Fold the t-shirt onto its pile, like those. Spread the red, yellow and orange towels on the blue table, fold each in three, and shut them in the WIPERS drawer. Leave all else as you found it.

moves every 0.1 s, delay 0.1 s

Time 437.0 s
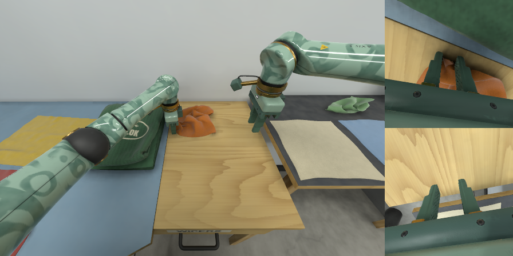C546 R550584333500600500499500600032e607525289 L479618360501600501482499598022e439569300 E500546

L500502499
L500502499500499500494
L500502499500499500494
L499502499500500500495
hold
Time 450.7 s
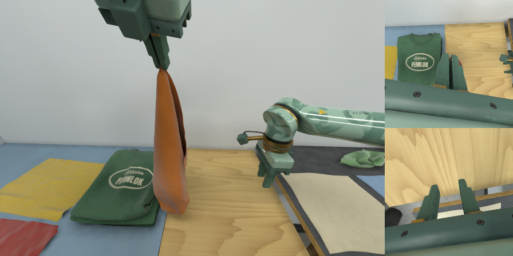C529 R555591328500600500504500600032e610531281 L485508326502575567596518477003e421501287 E503529

hold
hold
hold
hold
R499498499500501502518
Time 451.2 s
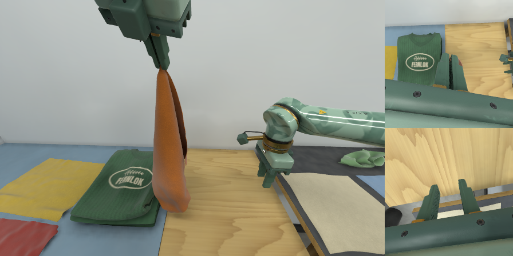C529 R555591328500600500504500600032e610531281 L485508326502575567596518477003e421501287 E503529

R498496498500501505500
R496494497501501509500
R495492496501501512500
R494490497501502514500
R493490496501502516500
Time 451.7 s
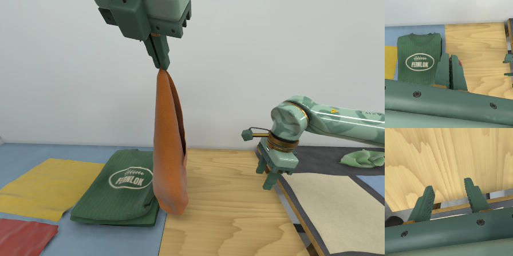C529 R554588327488599501505499600050e614533278 L485508326502575567596518477003e421501287 E503529

R492490496502502516500
R492490496502502516500
R492490496501502516500
R491490496501502516500
R491490496501502516500
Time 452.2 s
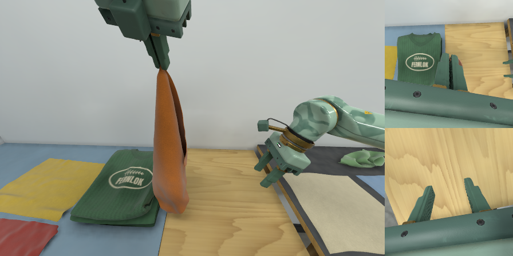C529 R550583325460592504509499600050e622540271 L485508326502575567596518477003e421501287 E503529

R490491495502502516500
R490491495502502516500
R490491496502502517500
R489491496502502516500
R489491496503502516500
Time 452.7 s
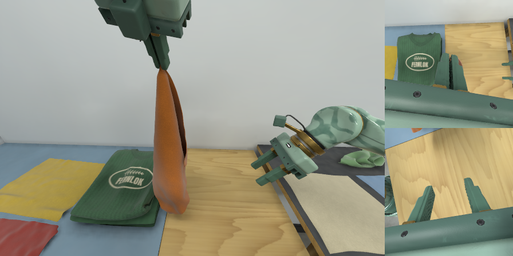C529 R545578323435575509513500599050e627547264 L485508326502575567596518477003e421501287 E503529

R488491496503502516500
R488492496503502516500
R487492495503502516500
R487492495504502516500
R486491496504502516500
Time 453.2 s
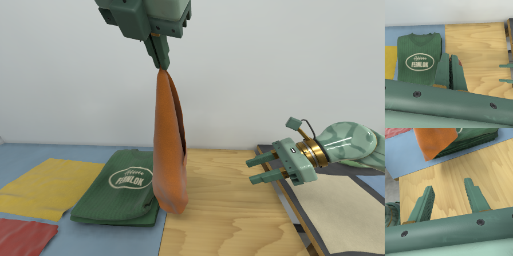C529 R538573321417553515517499598050e631553258 L485508326502575567596518477003e421501287 E503529

R485492496503503516500
R485492496503503516500
R485492495503502516500
R486493495503502514500
R487494496502502513500
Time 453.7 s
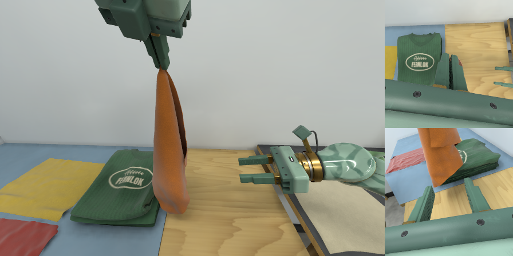C529 R531569319406525522522499597050e631560254 L485508326502575567596518477003e421501287 E503529

R489495497502501511500
R493496498502501507500
R496498499501501504500
hold
hold
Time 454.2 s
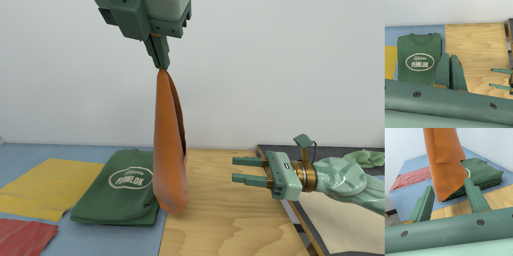C529 R526567318404509525525500597050e630567253 L485508326502575567596518477003e421501287 E503529

R500499499
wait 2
R499498500500501500476 L500499500501498500500
R498496502500502500500 L499500502501496500500
R497494503500503500500 L500500503500494500500
R495494503500505500500 L500499504500493500500
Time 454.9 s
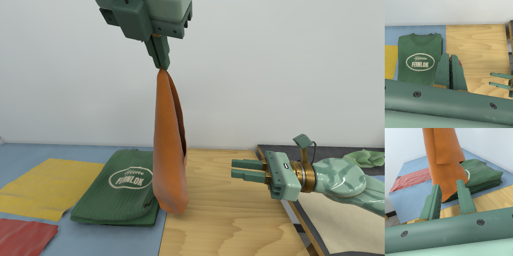C529 R526566319404509526526500596026e630567254 L485508327500574567596518480003e421500287 E503529

R494492504501506501500 L500499504500491500500
R494491505501506501500 L499499505500490500500
R493490505500506501500 L500499505501490500500
R493490506500507501500 L500500506501490500500
R492489505501507500500 L500500506500489500500
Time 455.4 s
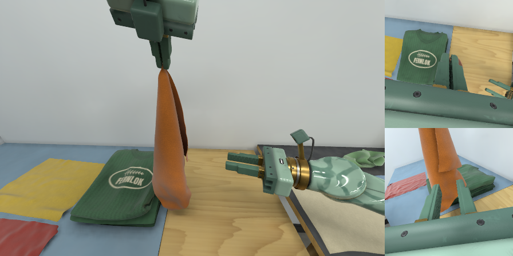C529 R522562321407507536536500593026e630562256 L485508329489574566598517497003e426496285 E503529

R493489505501506500500 L499499506500489500500
R492488504500506501500 L499499505501490500500
R493489505500506501500 L500500505501490500500
R494489506501507501500 L500500506500489500500
R494490506500507500500 L500499506500489500500
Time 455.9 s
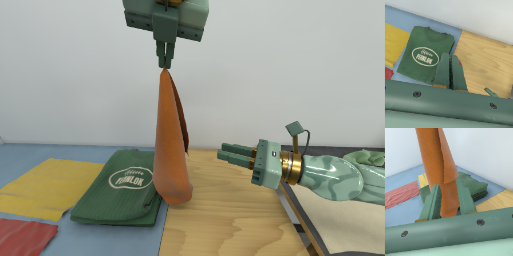C529 R518556324412505546546500589026e628543262 L485508333477574563597517516003e432492282 E503529

R493489507500508500500 L500499506500490500500
R491489506500508500500 L499499506501490500500
R491489506501507500500 L499500506501489500500
R491488506501507500500 L500499506500489500500
R491487506500507500500 L500499506500490500500
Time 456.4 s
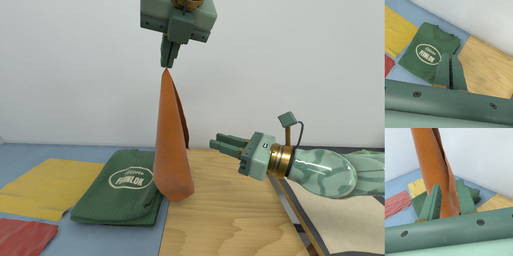C529 R513551327418504558558500582026e621526268 L485508337464574557592517536002e441489280 E503529

R491488506500507500500 L499500506500490500500
R490489505501507500500 L499500505500490500500
R491490504501506500500 L500499505500491500500
R494491503500505500500 L500499504501494500500
R496493502500503500500 L500500502501496500500
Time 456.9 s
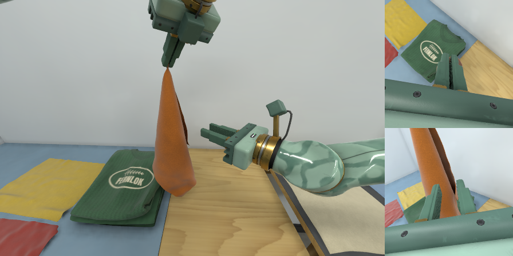C529 R508545331426504567567500574026e613515272 L484508340455575549584517552002e450489279 E503529

hold
L500499500500499500500
hold
R499499499 L500499499
hold
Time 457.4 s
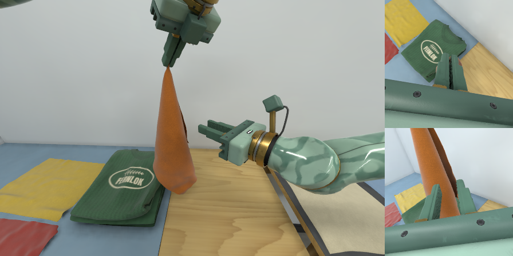C529 R507543331428504569569500572026e611513272 L484508341453574547582517555002e452489279 E503529

hold
hold
hold
hold
hold
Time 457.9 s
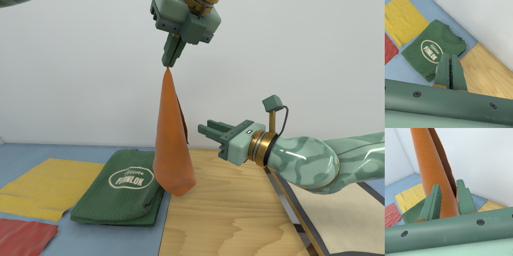C529 R507543331428504569569500572026e611513273 L484508341453574547582517555002e452489279 E503529

hold
hold
hold
hold
hold
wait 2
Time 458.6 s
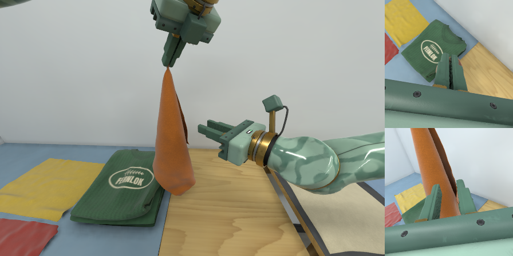C529 R507543331428504569569500572026e611513273 L484508341453574547582517555002e452489279 E503529

hold
hold
hold
hold
hold
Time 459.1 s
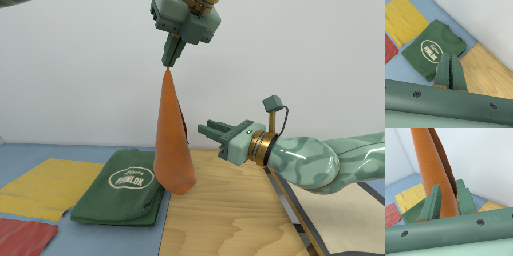C529 R507543331428504569569500572026e611513273 L484508341453574547582517555002e452489279 E503529

hold
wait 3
R499503502
R498507505
R496511508
R496514510
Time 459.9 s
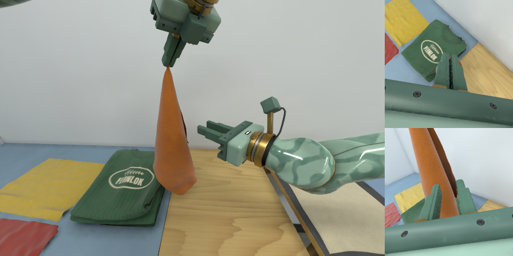C529 R507545332428504569569500572026e610514274 L484508341453574547582517555002e452489279 E503529

R495516512
R494518513e489510514
R494519513e489513514
R494519513
R495517512
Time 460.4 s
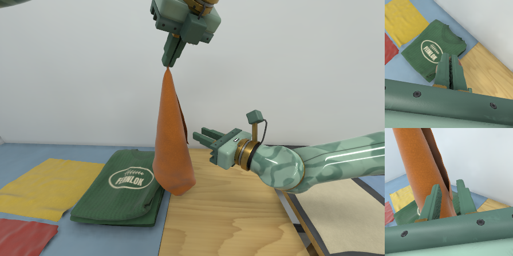C529 R504554339428504569569500572026e606521281 L484508341453574547582517555002e453489279 E503529

R495515511
R496512508
R497508505
R499504502
hold
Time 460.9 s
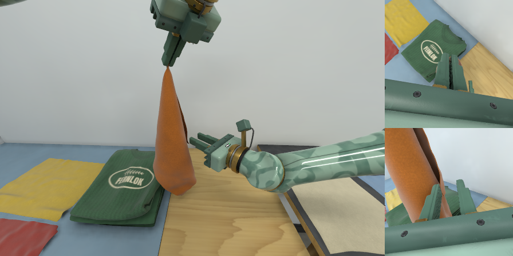C529 R501561345428504569569500572026e603527285 L484508341453574547582517555002e453489279 E503529

hold
hold
hold
hold
hold
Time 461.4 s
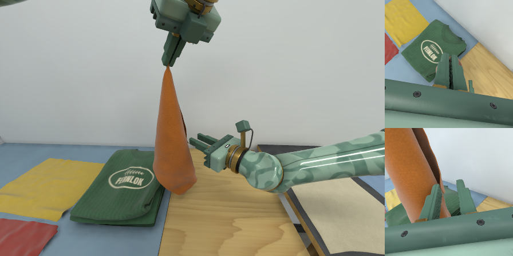C529 R501561345428504569569500572026e603527286 L484508341453574547582517555002e453489279 E503529

hold
R500496500
R499493500
R498489500
R498487500
R497486500
R495485501
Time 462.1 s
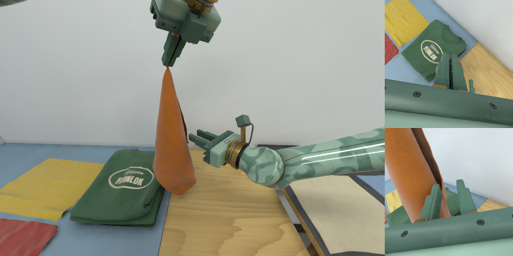C529 R501557345428504569569500572026e602525285 L484508341453574547582517555002e453489279 E503529

R494487502
R494489502
R492490505
R490491508e486491504
R489494510
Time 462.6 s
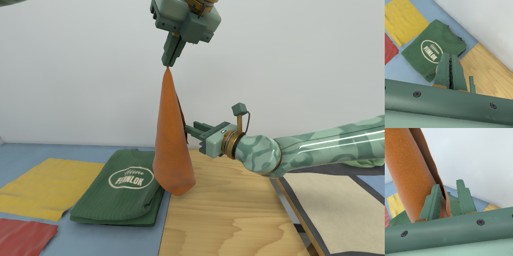C529 R497551347428504569569500572026e599520285 L484508341453574547582517555002e452489279 E503529

R488498510
R489500510
R491502509
R495505504
R500509500
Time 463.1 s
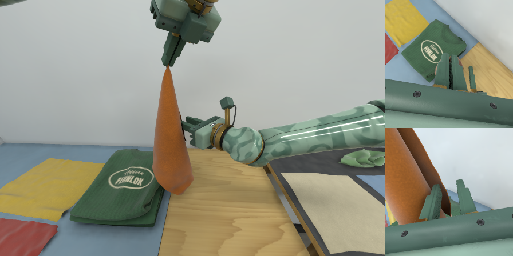C529 R492550352428504569569500572026e593519288 L484508341453574547582517555002e453489279 E503529

R503514498
R503516498
R503516498
R503515498
R503513497
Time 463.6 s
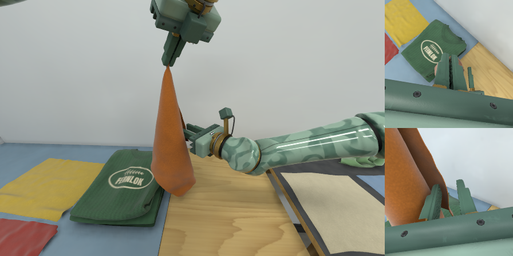C529 R492557352428504569569500572026e593525290 L484508341453574547582517555002e453489279 E503529

R503511497
R502509497
R501506498
hold
R500500499
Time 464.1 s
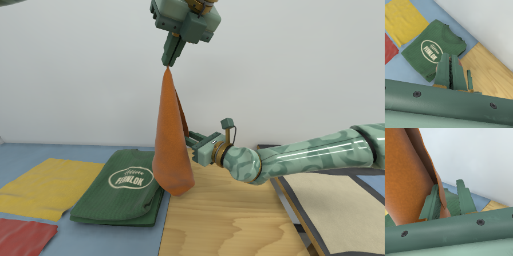C529 R494563351428504569569500572026e595530291 L484508341453574547582517555002e453489279 E503529

hold
hold
hold
hold
hold
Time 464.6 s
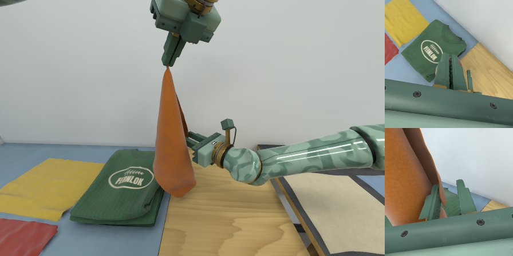C529 R494563351428504569569500572026e595530291 L484508341453574547582517555002e453489279 E503529

hold
hold
hold
hold
hold
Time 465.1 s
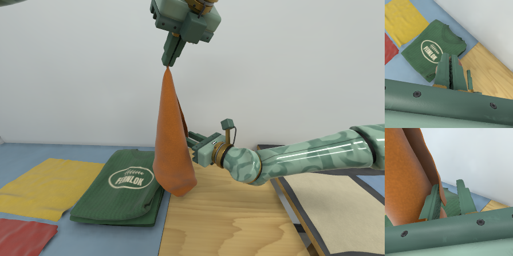C529 R494563351428504569569500572026e595530291 L484508341453574547582517555002e453489279 E503529

hold
hold
hold
hold
hold
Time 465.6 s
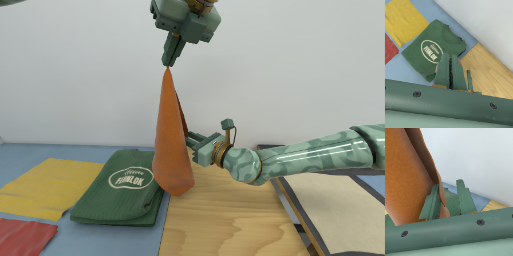C529 R494563351428504569569500572026e595530291 L484508341453574547582517555002e453489279 E503529

hold
R498500500
R496501500
hold
hold
hold
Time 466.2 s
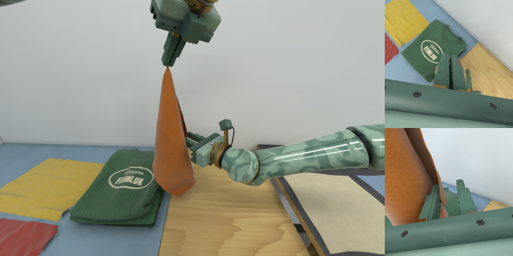C529 R493564351428504569569500572026e594530291 L484508341453574547582517555002e453489279 E503529

hold
hold
hold
R500499500500500500474
hold
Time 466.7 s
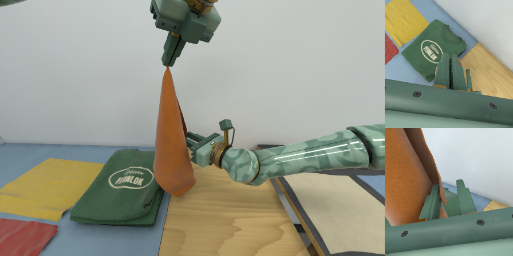C529 R493564351428504569569500572025e594530291 L484508341453574547582517555002e453489279 E503529

hold
hold
hold
hold
hold
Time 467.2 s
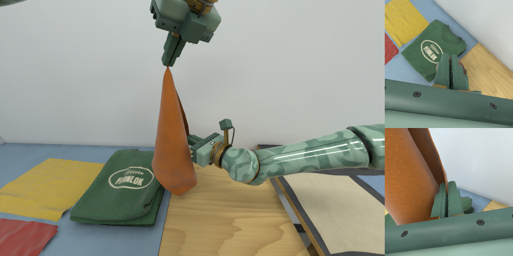C529 R493564352428504569569500572002e594530291 L484508341453574547582517555002e453489279 E503529

hold
hold
hold
hold
hold
